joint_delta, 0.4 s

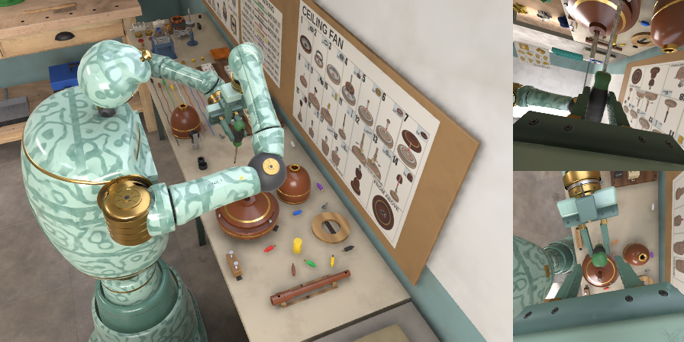R joints 96 2 -58 90 143 -138 -136, 420 66 342, -4 24 -97, 99 11 -1, 60. L joints 66 64 -67 123 138 -39 -47, 418 87 253, 10 -95 -30, 99 10 0, 31. Torso joints 312. Base. Camera 104 -901 1103, 25 67 -70, 93 -36 -1

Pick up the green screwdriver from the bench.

R483501499508484502497495 L500499500499501499499469 B500500500
